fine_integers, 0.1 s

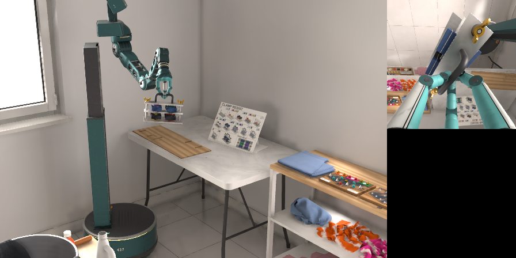R 305 -486 540, 0 1 -100, -2 100 1, 0, tips 0 -8 153, 5 3 152, -6 3 151. Base. Camera 97 -3295 1288, 13 94 -32, 99 -13 0
30526,-48603,54004,-293,31391,177,0,0,-776,15333,520,300,15187,-575,332,15131,0,0,0

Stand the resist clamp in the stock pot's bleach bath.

31191,-48154,54976,-326,31401,18,2802,0,1756,13636,-2206,-1257,12861,2053,-1126,12912,411,-3,-165
